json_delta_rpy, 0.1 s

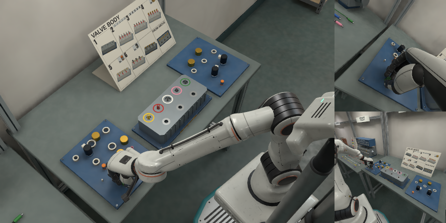R 405 460 32, 0 0 -100, 98 20 0, 7, tips 22 52 177, 34 81 178, 9 81 177, -14 57 93, -31 55 84. Base. Camera -111 679 1224, 45 -38 -81, -64 -77 0

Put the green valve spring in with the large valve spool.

{"arm": {"grip": 0.00, "thumb": {"thumb_x": 0.0, "thumb_y": 1.7, "thumb_z": 0.0}, "index": {"index_x": 0.1, "index_y": -1.3, "index_z": 0.0}, "middle": {"middle_x": 0.0, "middle_y": -1.4, "middle_z": 0.0}}}
